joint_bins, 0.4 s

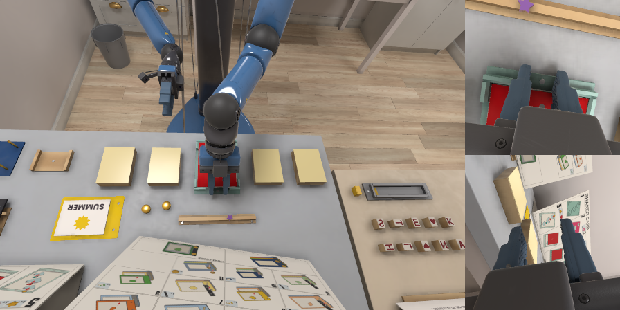R joints -30 -34 113 -108 -32 21, 421 -147 929, 100 0 0, 0 0 100, 40. L joints -24 29 75 -10 -80 23, 659 5 885, 43 0 -90, 0 -100 0, 26. Torso joints 682. Base. Camera 869 -24 1459, -47 11 -87, 4 99 10

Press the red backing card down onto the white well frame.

128 128 128 128 128 128 108 125 127 137 127 121 129 114 128 128 128 128
